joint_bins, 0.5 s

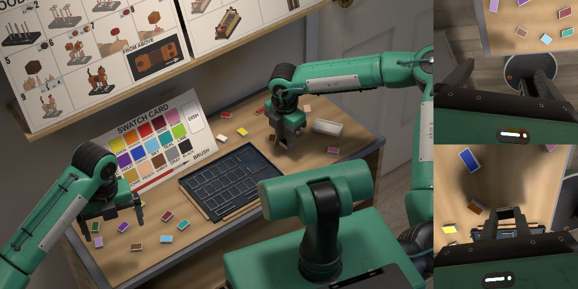R joints 121 30 -124 95 -64 73 -59, 612 -161 57, -1 0 -100, -93 -37 1, 29. L joints 107 72 -77 126 113 -110 59, 401 341 167, 0 0 -100, 0 -100 0, 110. Torso joints 438. Base. Camera -605 333 1331, 70 -17 -70, -32 -95 -8

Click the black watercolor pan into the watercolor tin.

136 95 136 146 140 114 186 42 128 128 128 128 128 128 128 255 128 128 128 128
